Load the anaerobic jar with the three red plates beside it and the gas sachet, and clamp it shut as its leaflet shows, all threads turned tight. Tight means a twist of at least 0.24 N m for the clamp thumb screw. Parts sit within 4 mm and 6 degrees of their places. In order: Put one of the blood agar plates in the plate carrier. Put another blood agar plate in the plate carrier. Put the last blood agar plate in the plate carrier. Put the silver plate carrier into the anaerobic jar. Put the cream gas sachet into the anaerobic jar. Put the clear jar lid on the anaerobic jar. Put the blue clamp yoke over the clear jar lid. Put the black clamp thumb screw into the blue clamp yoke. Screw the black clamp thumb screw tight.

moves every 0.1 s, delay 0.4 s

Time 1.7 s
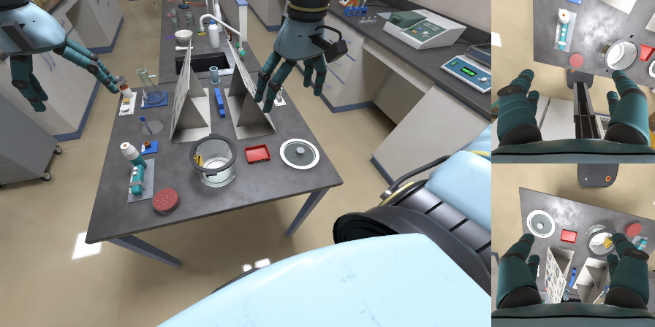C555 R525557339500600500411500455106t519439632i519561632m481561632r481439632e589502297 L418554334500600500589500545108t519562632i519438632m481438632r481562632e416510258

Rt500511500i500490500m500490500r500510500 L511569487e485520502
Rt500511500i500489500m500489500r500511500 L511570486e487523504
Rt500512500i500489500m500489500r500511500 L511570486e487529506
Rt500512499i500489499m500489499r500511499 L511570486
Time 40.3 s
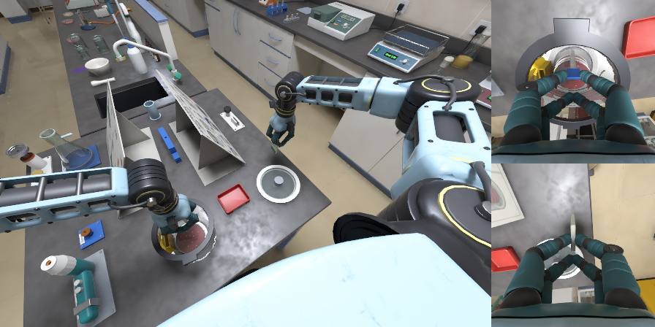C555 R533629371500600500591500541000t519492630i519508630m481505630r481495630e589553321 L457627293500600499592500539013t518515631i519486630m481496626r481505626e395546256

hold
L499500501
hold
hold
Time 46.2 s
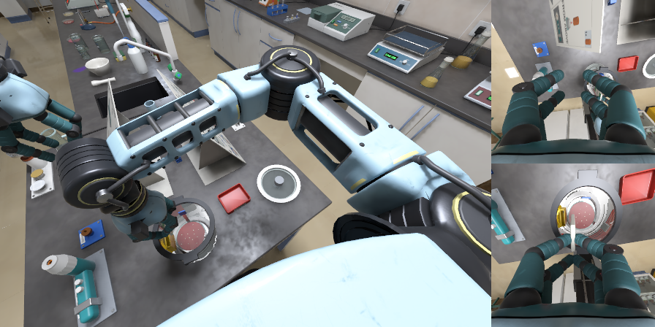C555 R455603283500600500592500539000t519492630i519508630m481505630r481495630e519543323 L413566311500600500592500539025t519521631i519479631m481479631r481521631e389526240

R502511504490499508500
R502513504488498510500
R502514504488498511500
R501515504487498511500
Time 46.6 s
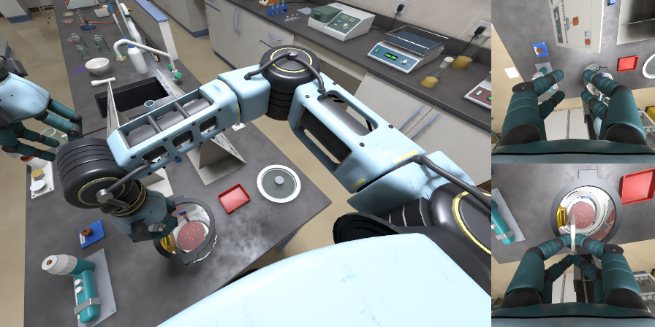C555 R455603283499600499592501539000t519492630i519508630m481505630r481495630e520543324 L413566311500600500592500539025t519521631i519479631m481479631r481521631e390525240

R500517503488499510500
R499520503489499508500
R498520501
R497517500497500503500
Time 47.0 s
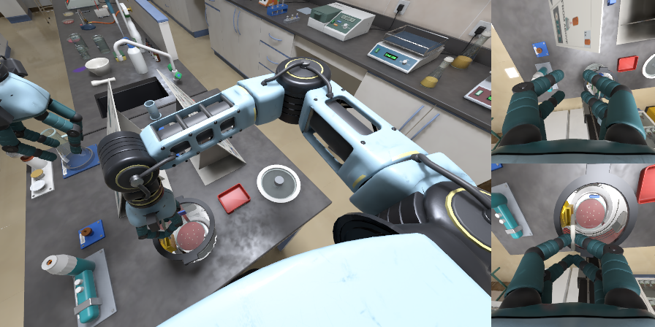C555 R454607284490599488591514539000t519492630i519508630m481505630r481495630e528549328 L413566311500600500592500539025t519521631i519479631m481479631r481521631e389525240

R498511499
hold
hold
hold
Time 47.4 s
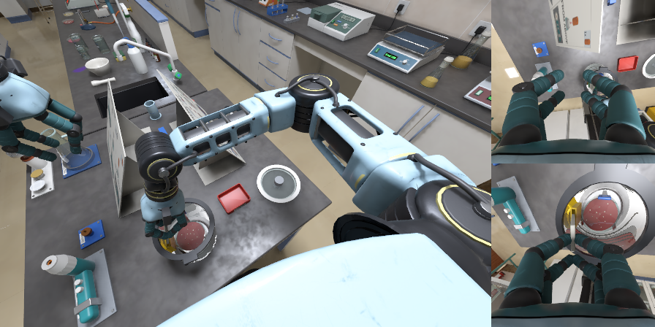C555 R453613285479594474588530538000t519492630i519508630m481505630r481495630e535557329 L413566311500600500592500539025t519521631i519479631m481479631r481521631e389525240

hold
R501500500500499500500
R501501501
R502502501
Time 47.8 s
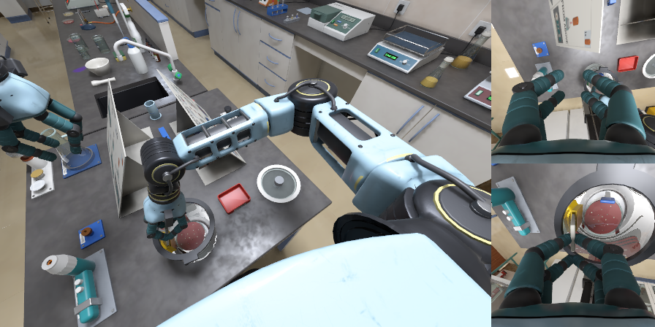C555 R453617285478594472587532537000t519492630i519508630m481505630r481495630e535559329 L413566311500600500592500539025t519521631i519479631m481479631r481521631e389525240

R503503501
R502503502
R500502503
R497501501501500498500
R496500498503500496500
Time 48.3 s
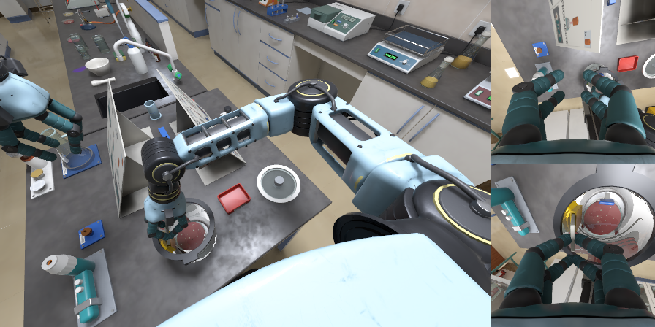C555 R453617285478594472587532538000t519492630i519508630m481505630r481495630e535559329 L413566311500600500592500539025t519521631i519479631m481479631r481521631e389525240

R495499496504501494500
R495500495506501494500
R495500495507501494500
R496501494507501495500
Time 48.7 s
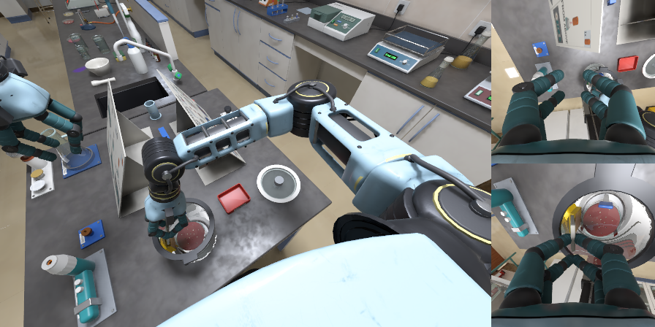C555 R452618286479594472587530538000t519492630i519508630m481505630r481495630e535560329 L413566311500600500592500539025t519521631i519479631m481479631r481521631e389525240

R497501493507501495500
R497501493507501495500
R498502493507500495500
R498503494506500496500
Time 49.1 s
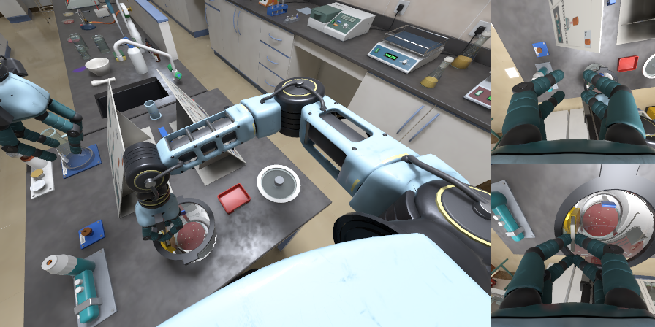C555 R450618285486597479590521539000t519492630i519508630m481505630r481495630e528557327 L413566311500600500592500539025t519521631i519479631m481479631r481521631e389525240

R498503494506500496500
R498503494506501496500
R499503494506501496500
R499504494506500497500
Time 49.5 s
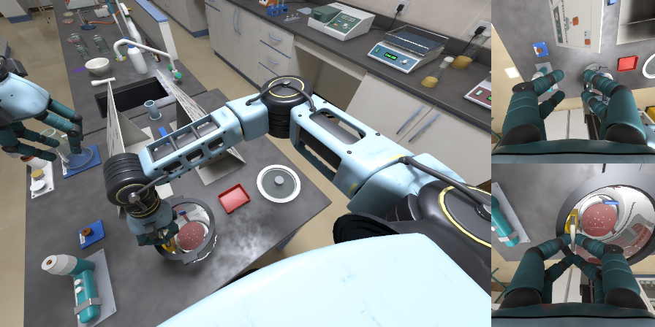C555 R449619283492599487591512540000t519492630i519508630m481505630r481495630e522555325 L413566311500600500592500539025t519521631i519479631m481479631r481521631e389525240

R499505495505500498500
R500505496505500498500
R500505496504500498500
R501503497503500499500
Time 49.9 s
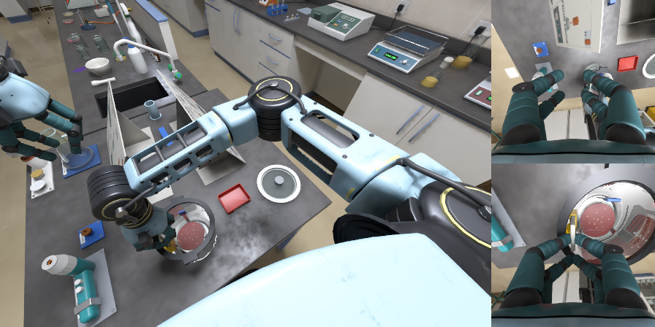C555 R448621281498600494592505539000t519492630i519508630m481505630r481495630e516554321 L413566311500600500592500539025t519521631i519479631m481479631r481521631e390525240

hold
hold
Rt500522488i500463471m500468475r500532475
R501498500t500511496i500481490m500484491r500516491
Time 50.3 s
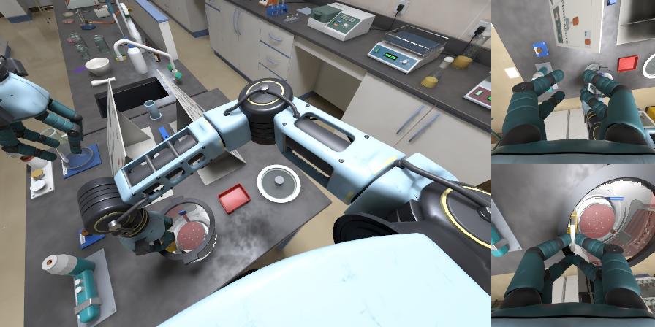C555 R447623280500600500592500540000t519492630i519508630m481505630r481495630e512554319 L413566311500600500592500539025t519521631i519479631m481479631r481521631e390525240

Rt500499500i500501500m500501500r500499500
Rt500498500i500503500m500502500r500498500
R502498499t500496500i500504500m500504500r500496500
R502497499t500493500i500507500m500508500r500492500
R502493499t500493500i500507500m500508500r500492500
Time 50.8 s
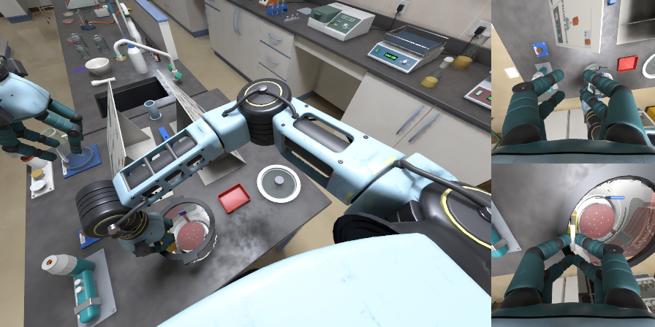C555 R447623280500600501592499540000t519492631i519508630m481505630r481495630e512553318 L413566311500600500592500539025t519521631i519479631m481479631r481521631e390525240

R502489500t500497500i500504501
R502485500m500504500
R501485500r500498500
R501490499
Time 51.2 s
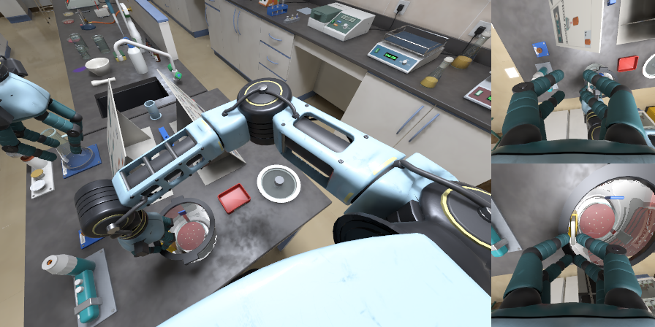C555 R447622280500600501592499540010t519487631i519513630m481510630r481490630e512553318 L413566311500600500592500539025t519521631i519479631m481479631r481521631e390525240

hold
hold
hold
R508492504500502500500t500494500i500506499m500506500r500494500
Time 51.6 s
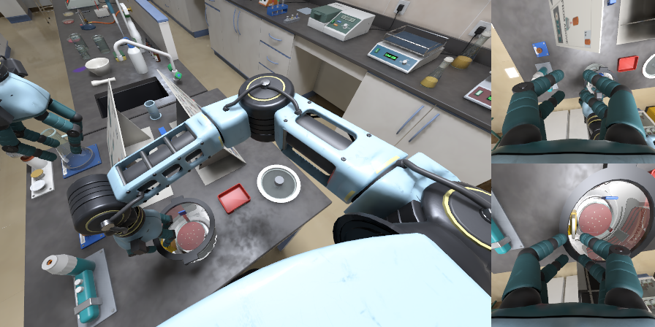C555 R447618280500600501592500540017t519484631i519517631m481516631r481484631e512551319 L413566311500600500592500539025t519521631i519479631m481479631r481521631e390525240

R517486510500503500500t500488500i500511499m500512500r500488500
R531485520500506500500i500510500
R543491529500509500500
R554498537500513500500r500497500
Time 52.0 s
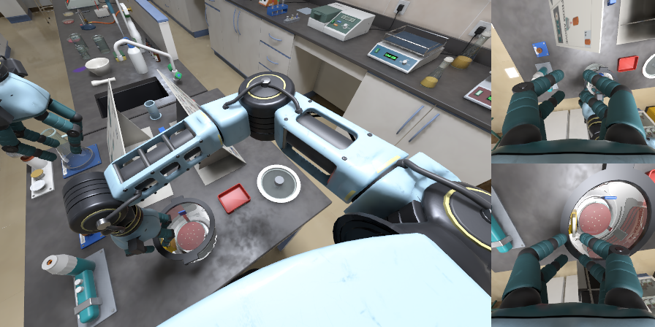C555 R447617280500600501592499540017t519484631i519517631m481517631r481483631e512551319 L413566311500600500592500539025t519521631i519479631m481479631r481521631e390525240

R561503542500516499500
R565508544499518499500
R566511544499520499500
R566514544500521499500
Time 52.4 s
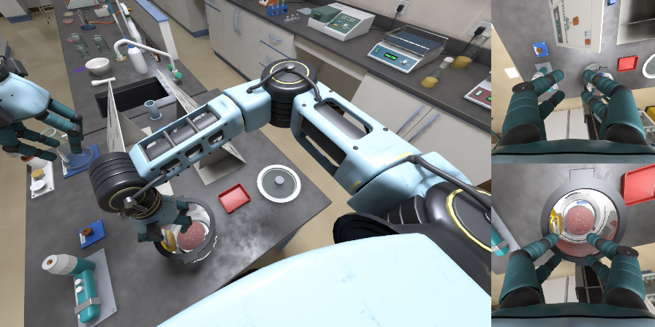C555 R458612287500600501595500532039t519472631i519527631m481528631r481472631e521548325 L413566311500600500592500539025t519521631i519479631m481479631r481521631e390525240

R566517544500522499500
R566519544500522499500e575502489
R565521544500523498500
R564522543500522499500
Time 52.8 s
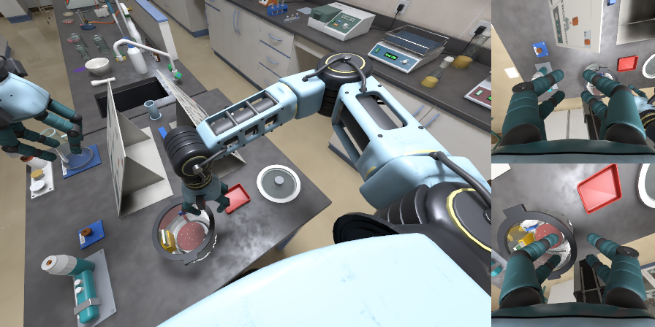C555 R477615301499600500599501514040t519472631i519528631m481528631r481472631e546548332 L413566311500600500592500539025t519521631i519479631m481479631r481521631e389526240

R563524543500521499500
R562527542501519499500
R560530540501518499500
R553531534501515499500
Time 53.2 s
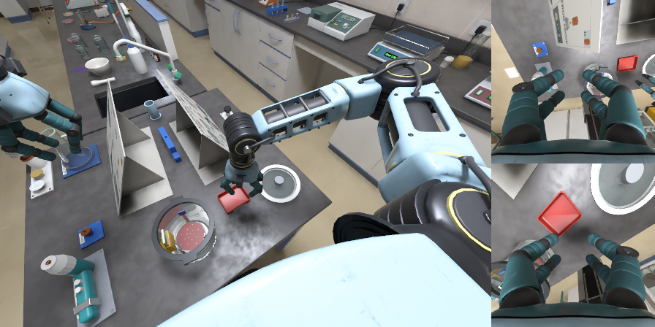C555 R502622319499600499599500483040t519472631i519528631m481528631r481472631e574549329 L413566311500600500592500539025t519521631i519479631m481479631r481521631e389525240

R543530528501511499500
R530527519501507499500
R518522512501505499500
R509514505 L499500498
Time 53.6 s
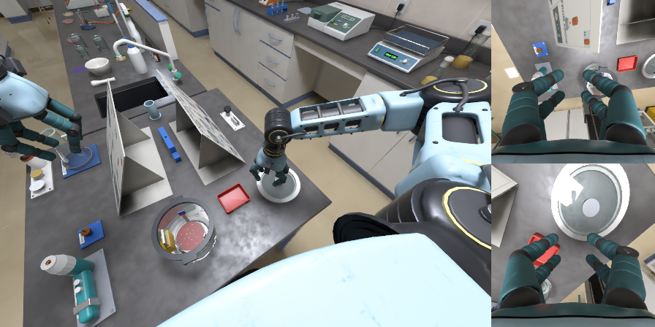C555 R523631333499600499592500461040t519472631i519528631m481528631r481472631e593552319 L413566311500600500592500539025t519521631i519479631m481479631r481521631e389525240

R503506501
hold
hold
hold
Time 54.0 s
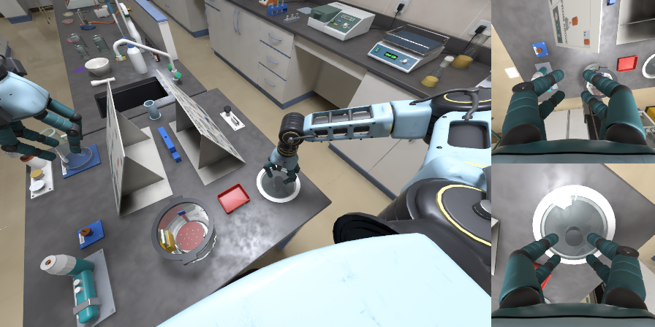C555 R533640340500600499588500453040t519472631i519528631m481528631r481472631e598554314 L413566311500600500592500539025t519521631i519479631m481479631r481521631e389525240

hold
hold
hold
R499500498
hold
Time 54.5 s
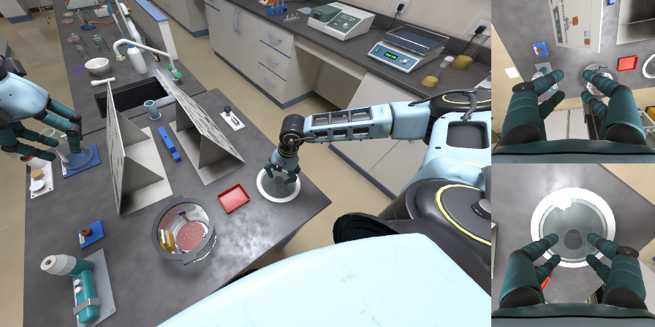C555 R534641341500600500588500452040t519472631i519528631m481528631r481472631e598554314 L413566311500600500592500539025t519521631i519479631m481479631r481521631e389525240

R499499499
R499499499
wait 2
R501510498e495500504
R501519497
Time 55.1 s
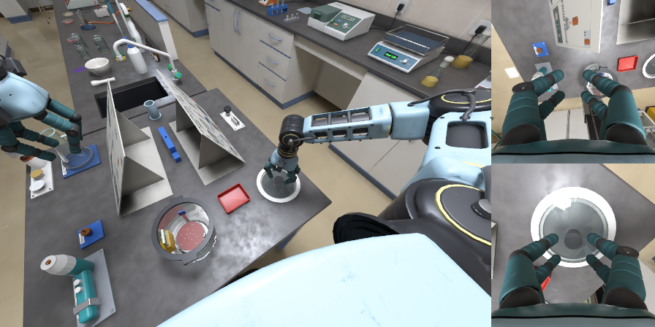C555 R533641340500600500588500452040t519472631i519528631m481528631r481472631e598554314 L413566311500600500592500539025t519521631i519479631m481479631r481521631e389525240

R501524497
R500522498
R500514499
R500507499
hold
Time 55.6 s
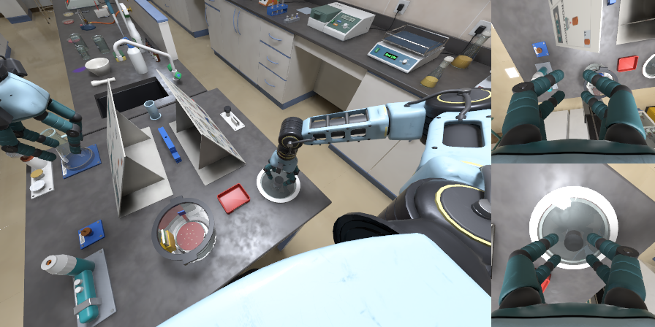C555 R533645340500600500588500452040t519472631i519528631m481528631r481472631e597555316 L413566311500600500592500539025t519521631i519479631m481479631r481521631e389526240

hold
hold
Rt500506500i500494500m500495500r500505500
Rt500512500i500488500m500489500r500511500
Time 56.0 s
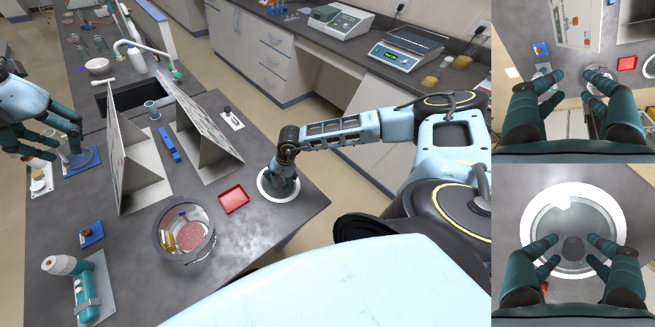C555 R533651340500600500588500452040t519472631i519528631m481528631r481472631e595557317 L413566311500600500592500539025t519521631i519479631m481479631r481521631e389526239

Rt500512500i500488500m500489500r500511500
Rt500511500i500489500m500489500r500511500
Rt500505500i500494500m500496500r500504500
Rt500500499i500499500m500496501r500504501
Rt500505498i500491497m500494498r500506498
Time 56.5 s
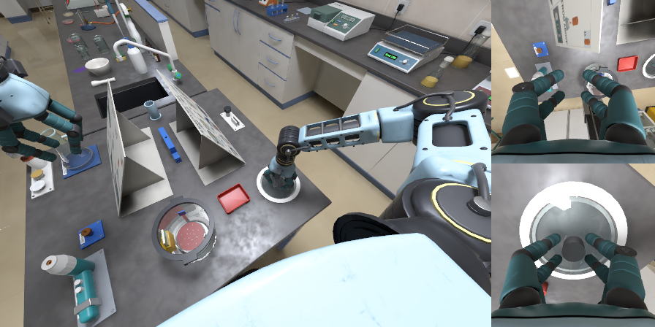C555 R533651340500600500588500452029t519477631i519523631m481524631r481476631e595557317 L413566311500600500592500539025t519521631i519479631m481479631r481521631e389526240

Rt500516493i500476488m500478490r500522490
Rt500521490i500468482m500471484r500529484
Rt500518491i500472484m500474485r500527484
R500497499t499515493i500475486m500477487r500524486
R500491499t499513494i500477487m500478488r500523487
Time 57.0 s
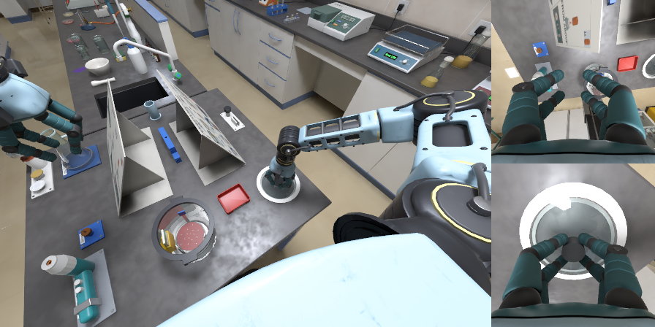C555 R533651340500600500588500452013t519486631i519515632m481515631r481486631e595557317 L413566311500600500592500539025t519521631i519479631m481479631r481521631e389526240

R500484498500499500500m500479489r500522488
R497474496500496500500i500478488m500480489
R493466494500491500500t499512495m500480490r500521489
R483459488500485500500t499514494i500476487m500477488r500524487
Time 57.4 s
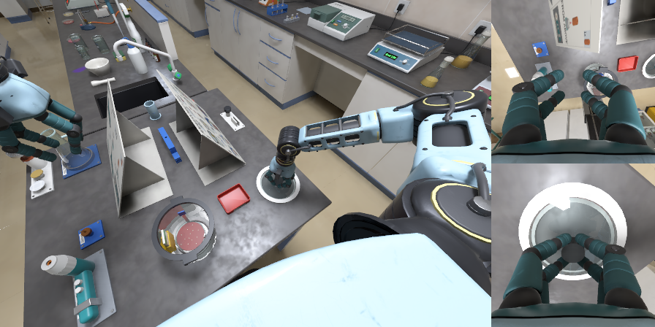C555 R533651340500600500588500452004t519490629i519511630m481512630r481488630e595557317 L413566311500600500592500539025t519521631i519479631m481479631r481521631e389526239

R473454482500479500500t499516492i500473484m500475485r500526484
R462452475500472500500t499517491i500471482m500473483r500528482
R454453470500467500500t499516492i500472483m500474485r500527484e473486521
R448457466499462500500
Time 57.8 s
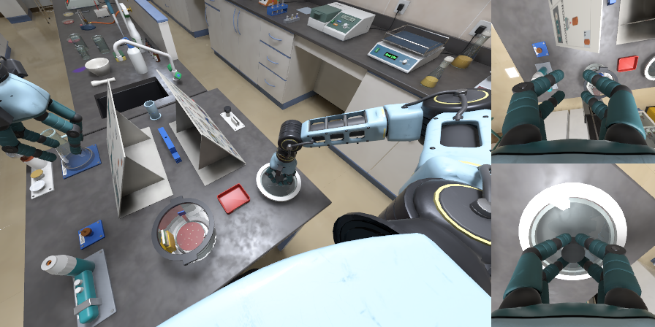C555 R532644339500600500590500456004t519490629i519511630m481512630r481488630e597555315 L413566311500600500592500539025t519521631i519479631m481479631r481521631e389526239

R445460463499459500500
R443464462499456500500
R442467461500455500500
R441470460500455501500
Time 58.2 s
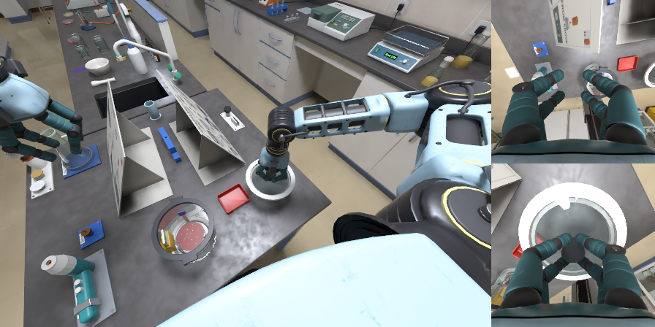C555 R521628332500600501599500486004t519491629i519511630m481512630r481489630e593552318 L413566311500600500592500539025t519521631i519479631m481479631r481521631e389526240

R440472459500456501500e432487515
R439475459499457501500t499515493i501473484r501526485e427487508
R439478458499459500500e426489502
R439483459500462501500e427493495
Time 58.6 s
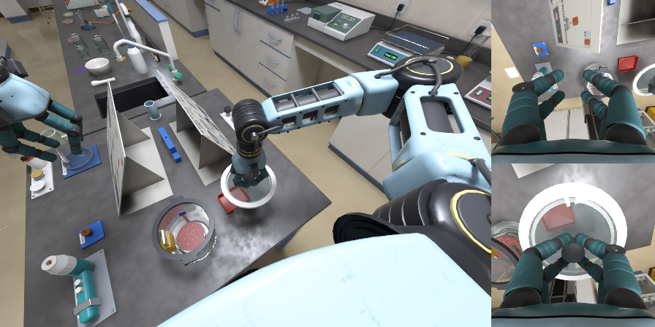C555 R501615320500600500593500536004t519491629i519511630m481512630r481489630e576547328 L413566311500600500592500539025t519521631i519479631m481479631r481521631e389526239

R441487460500466501500e432496490
R448494464500473501500e439501486
R457500469499479501500i501474484m501475486r501526485e450504485
R470508478499486502500e466506488
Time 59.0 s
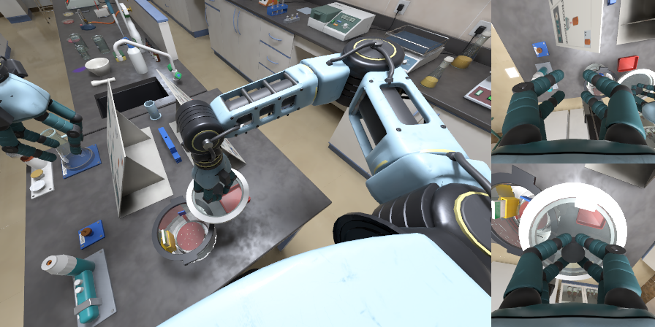C555 R480606306501600500562500578004t519491629i519511630m481512630r481489630e552542332 L413566311500600500592500539025t519521631i519479631m481479631r481521631e389525240

R482511486499491502500
R492509493
R498505497500498501500
hold
